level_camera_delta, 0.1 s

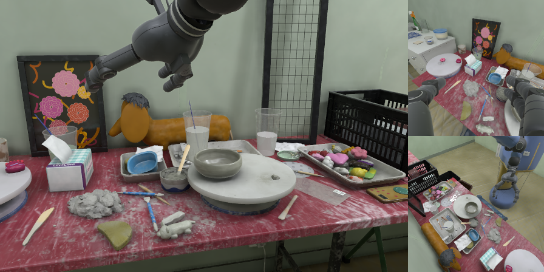R -127 78 569, -56 54 63, 75 2 66, 128, tips 0 -77 177, 15 74 178, -15 74 178. Camera 409, 0 31 95, 100 0 0

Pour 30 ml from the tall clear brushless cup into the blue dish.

R501528532496509493485t500506500i500488500m500488500
